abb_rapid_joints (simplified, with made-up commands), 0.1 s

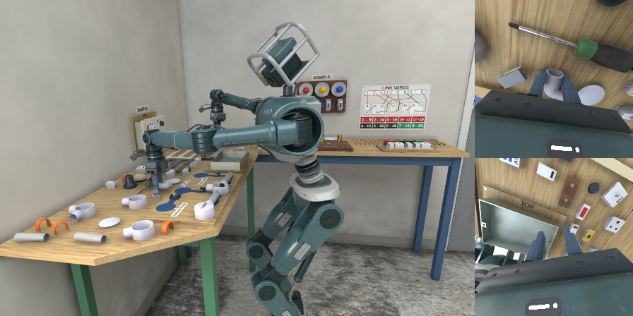R joints 111 90 -91 123 -79 104 -163, 326 -385 1002, 5 2 -100, 31 -95 0, 36. L joints 86 5 -91 52 -92 86 -142, 577 26 867, 1 0 -100, -16 -99 0, 31. Torso joints 338. Base. Camera 310 1142 1277, -6 -96 -26, -100 7 -4
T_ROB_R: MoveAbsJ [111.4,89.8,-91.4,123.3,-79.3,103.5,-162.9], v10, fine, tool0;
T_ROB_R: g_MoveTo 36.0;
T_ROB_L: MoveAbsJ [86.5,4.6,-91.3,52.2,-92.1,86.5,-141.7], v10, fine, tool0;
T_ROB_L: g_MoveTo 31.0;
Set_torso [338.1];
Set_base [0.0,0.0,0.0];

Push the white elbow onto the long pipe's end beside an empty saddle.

T_ROB_L: MoveAbsJ [87.7,4.8,-90.8,52.7,-91.5,87.7,-141.5], v50, fine, tool0;
T_ROB_L: g_MoveTo 0.0;
Set_base [0.0,0.1,0.0];
